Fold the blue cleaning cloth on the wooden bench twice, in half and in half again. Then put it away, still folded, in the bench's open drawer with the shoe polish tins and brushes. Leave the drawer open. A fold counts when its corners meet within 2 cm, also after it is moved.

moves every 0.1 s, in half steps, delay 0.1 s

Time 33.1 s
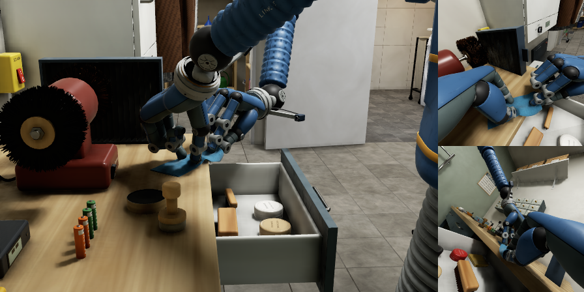C517 R501585535454564439461423449000t526560699i530586701m511570619r482565606e570484656 L486583516518594529585500447002t526444697i529403699m511430617r481435604e579465426

Rm500500495r500500495
Rm500500495r500500495
R503496498m500500495r500501495
Rm500500495r500501496
Rm500500495r500501496
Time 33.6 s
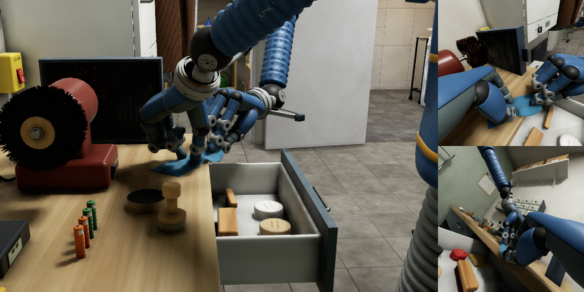C517 R501585535454564439461423449000t526559699i530585701m511570610r482565597e570484656 L486583516518594529585500447002t526444697i529403699m511430617r481435604e579465426

Rm500500495r500501496
R502498499m500500495r500501496
Rm500501497r499502497
Rm500502498
Rm500502498r500502499
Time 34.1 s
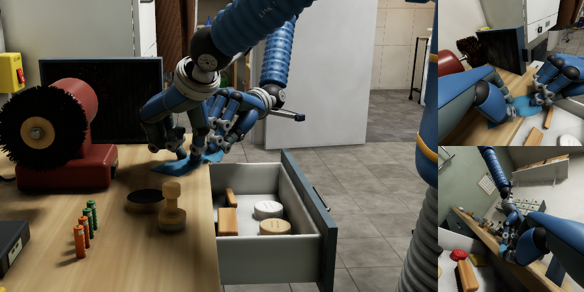C517 R501585534454564439461423449000t526559699i530585701m511571602r481568590e570484656 L486583516518594529585500447002t526444697i529403699m511430617r481435604e579465426

Rm500501499
R502496499t501512496i502491497m500499504r500499503
R501494497t500507498i500498499m500499509r500498508
Rt500498499i499510500m500497513r500495512
R504492500t500505499i498510502m500498512r500497511
R510492508t500495499i498514499m500500509r500499508
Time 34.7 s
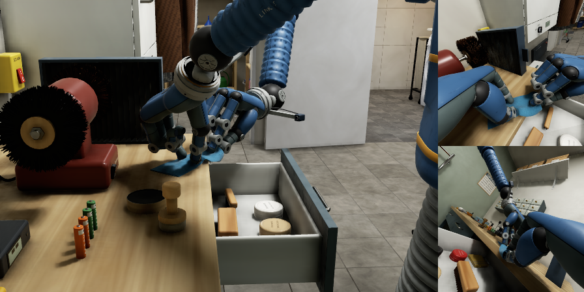C517 R501584534454564439461423449000t526559698i530588701m511569613r481565601e570484656 L486583516518594529585500447002t526444697i529403699m511430617r481435604e579465426

R515492516t500499500i500502499
R521492525t500491500i500506499
R524494527t500496500i500502500 L506502501
R523498525t500491500i499507500 L506488501
R518502521t500497500i499502500 L507472500t500501500i500501500
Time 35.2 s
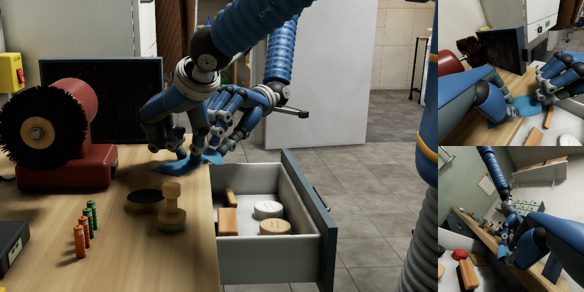C517 R505583539453564439461423449005t526553698i529598700m511570620r481565606e572482659 L486583516518594529585500447002t526444697i529403699m511430617r481435604e579465426

R512504511t500493500i499507500 L511460491498504501500t501497499i501504499m500500499r500500499
R506504506t500498500i499503500 L515456479498508504500t501493498i501507498m500500495r500500495
R503506501t500493500i499507500 L525464458494516506500t501492498i501508498
R501506497t501497500i500502500 L532470442491522508500t500504501i499496501m500500504r500501504
R501506494t500493500i499506500 L539476430489526509500t499503501i499497501m500500504r500501504
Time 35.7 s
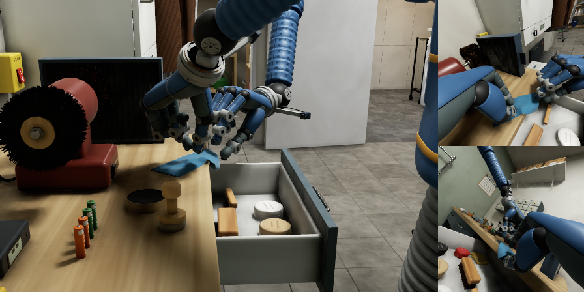C517 R506585541454564439461423449018t526544698i528605700m511570620r481565606e573482661 L489576512517595525581501442000t527439696i530410698m511430613r481435600e582460422

R500504496t500498500i499502500 L541476427489528509500t499506502i499495502m500500505r500500505
R500504496t500494500i499507500 L543478425489528509500t500498500i500502500m500500499r500499499
R500504496t500498500i500503500 L541478427489528509500t500503501i500499501m500500502r500500502
R500506496t500493500i499507499 L542476428488528508500
R498506497t500498500i499502500 L541478427488528508500
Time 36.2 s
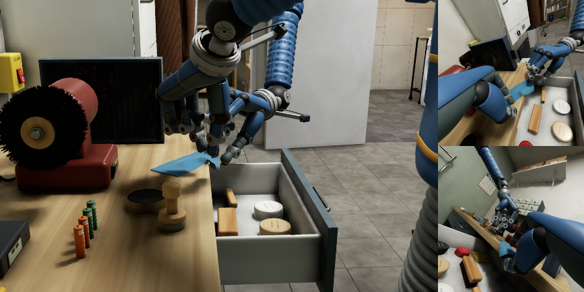C517 R506587540454564439461423449026t526538698i527612700m511570620r481565606e572484660 L498571494511598514567503426001t527444698i529405700m511430619r481435606e590457409

R498504497t500493500i499507500 L544478427488528508500
R500504496t500497500i499503500 L540480429490526506500
R501504497t501493500i500506500 L529484453493518504500
R501506497 L514492477496510500500
Rt500496500
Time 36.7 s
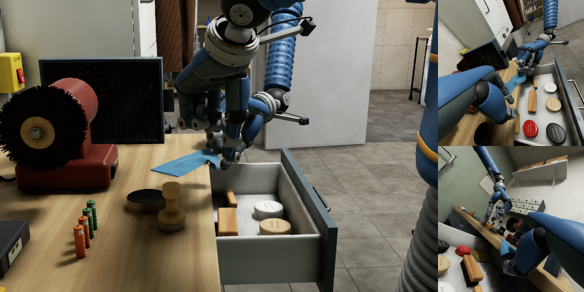C517 R505589539454564439461423449039t526530698i527619700m511570620r481565606e571485659 L506567479506600505552502415003t526446698i529404700m511430620r481436607e600455397

hold
hold
hold
hold
hold
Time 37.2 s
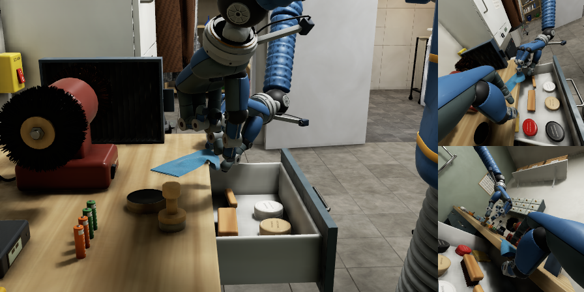C517 R505589539454564439461423449042t526528698i527621700m511570620r481565606e571486658 L506568479507600504551500414003t526446698i529404700m511430620r481436607e599455398

hold
L502496503
R502498503 L503494505
hold
R502496503
R501496502
hold
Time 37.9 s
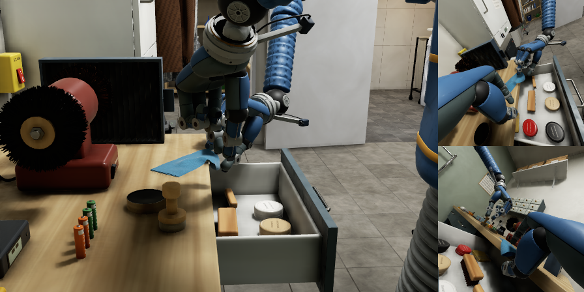C517 R505589539454564439461423449042t526528698i527621700m511570620r481565606e571486658 L506567480507600504551500414003t526446698i529404700m511430620r481436607e599455398

hold
R496500493493498504500t500498500i499503500
R489504486489494509500
R482506476489494509500i500502500
R478504469492498505500
R477500465495500503500
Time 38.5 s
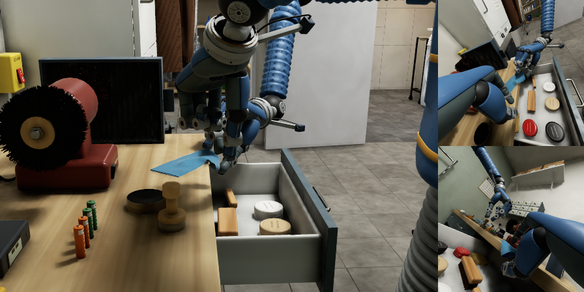C517 R502590536453559435466420451044t526526698i526624700m511570620r481565606e570491656 L506567479507600504551500414003t526446698i529404700m511430620r481436607e599455398

R482498464e490526469
R489496467e490518469
R496496474t500502500i500498500e493514478
R500496486e495512484
R502492496t500504500i500496500e498506494
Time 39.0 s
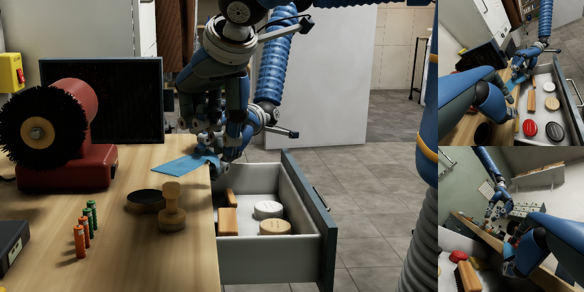C517 R498590528453557433467418453044t526526698i527623700m511570620r481565606e568495650 L506567479507600504551500414003t526446698i529404700m511430620r481436607e599455398

R505490504t500506500m500500499e497502492
Ri500496500m499500500e498498494
R505492504i500496499
R505494504t500507499i500492499m500500497r500500496
R505490504t500502500i499498500m500500501r500500501
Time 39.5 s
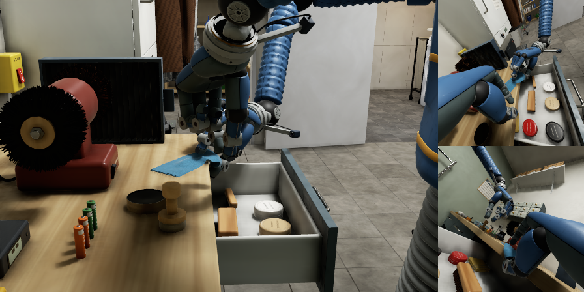C517 R498589528453558433467418453035t526533698i527618700m510570619r481565606e568494650 L506567479507600504551500414003t526446698i529404700m511430620r481436607e599455398

R506492506t500504500i500496500m500500499r500500499
R505490504t500501500m500501502r500500502
R503492505t500502500m500501501
R502490503502500499500t501505499i501495499m500500498r500500498
R503492505t500504500i500496500m500500501r500500501
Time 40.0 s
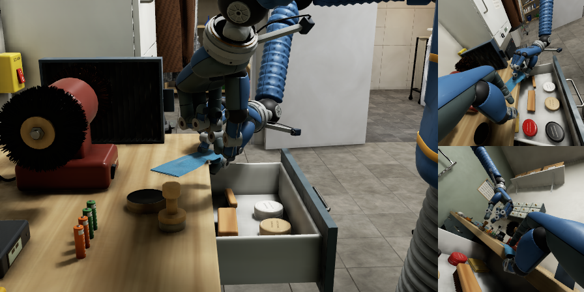C517 R499588528452557433467418453028t526538698i527613700m511570619r481565606e568493651 L506567479507600504551500414003t526446698i529404700m511430620r481436607e599455398

R503490505502500499500r500500501
R505494504502500499500t500502501i500498501
R505492504503500498500t500503500i500496500
Rt500504500i500495500
R504492507t500504500i501495500
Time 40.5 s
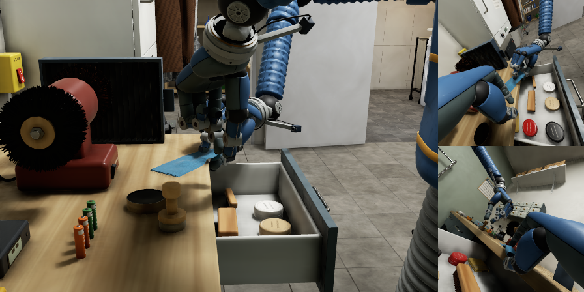C517 R499587529453559435466419452020t527543698i528609700m511570619r481565606e568490651 L506567479507600504551500414003t526446698i529404700m511430620r481436607e599455398

R505494508502500499500t500503500i501495500
R504492510502500499500t500503500i501495500
R504492510503500498500t500504500i500495500
R506492510i500495500
R506492510502500496500t500504500i500495500
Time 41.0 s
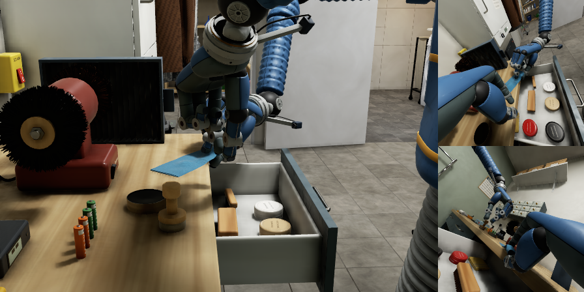C517 R500586531454561436465421450011t527548698i529601700m511570619r481565606e569488653 L506567479507600504551500414003t526446698i529404700m511430620r481436607e599455398

R508494512t499504500i500496500
R505492511502500499500t499504500i500495500
R506494510502500499500t499504500
R505492508502500499500t500504500i501495500
R504494507t500504500
